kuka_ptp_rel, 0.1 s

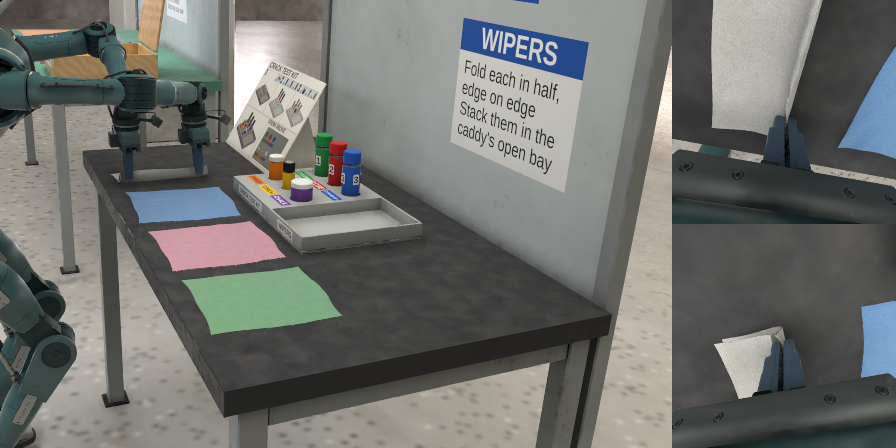R joints 90 16 -100 71 -90 78 -126, 557 -65 888, 7 0 -100, 2 -100 0, 2. L joints 100 1 -110 96 -82 70 -87, 368 -67 887, 1 1 -100, 0 -100 -1, 2. Torso joints 375. Base. Camera 13 -2066 1500, 41 84 -35, 91 -42 5

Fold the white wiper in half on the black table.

R: PTP_REL {A1 -0.11, A2 0.34, A3 -0.06, A4 0.10, A5 -0.07, A6 -0.13, A7 -0.23}
R: GRIP(0.2)
L: PTP_REL {A1 -0.21, A2 -0.43, A3 -0.02, A4 -0.54, A5 -0.02, A6 0.00, A7 -0.07}
L: GRIP(0.0)
